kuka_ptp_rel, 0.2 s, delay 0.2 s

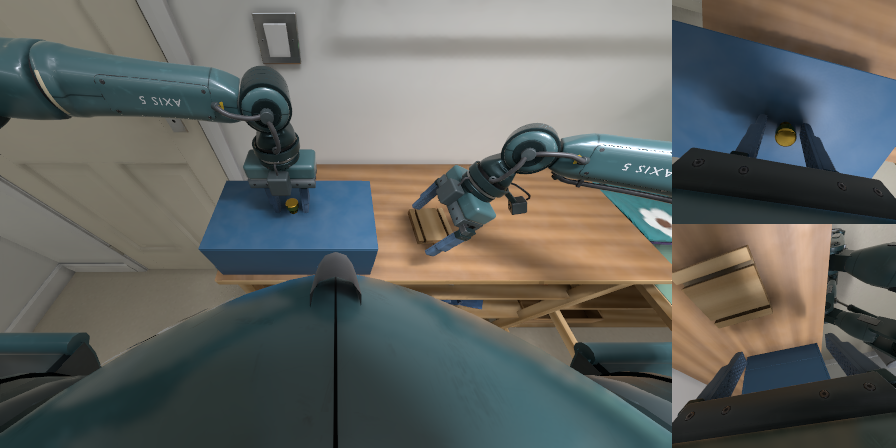R joints 95 66 -107 121 -77 59 138, 377 -189 90, -1 42 -91, -100 -1 0, 110. L joints 103 31 -105 112 -83 79 -102, 400 91 127, 1 0 -100, 0 -100 0, 47. Torso joints 376. Base. Head 0 54. Camera 102 1 475, 59 0 -81, 0 -100 0

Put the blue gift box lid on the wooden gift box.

R: PTP_REL {A1 0.22, A2 0.29, A3 0.16, A4 0.07, A5 0.27, A6 0.35, A7 -0.19}
L: PTP_REL {A1 0.30, A2 -0.03, A3 0.37, A4 -0.23, A5 0.71, A6 0.46, A7 -0.30}
L: GRIP(55.1)
